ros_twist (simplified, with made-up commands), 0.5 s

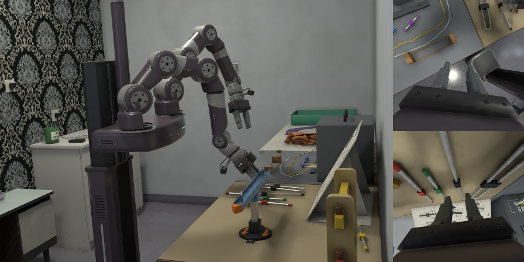R 467 17 57, 67 0 -74, -1 100 0, 32. L 340 423 211, 25 -34 -91, -67 -73 9, 40. Base. Camera 685 -1685 535, -26 95 -16, 97 25 -6

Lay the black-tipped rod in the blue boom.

right_twist: {linear: {x: 0.013, y: 0.003, z: -0.067}, angular: {x: 0.01, y: 0.02, z: 0.00}}
right_gripper: {position: 0.032}
left_twist: {linear: {x: 0.000, y: 0.000, z: 0.000}, angular: {x: 0.00, y: 0.00, z: 0.00}}
left_gripper: {position: 0.040}
cmd_vel: {linear: {x: 0.000, y: 0.000}, angular: {z: 0.000}}
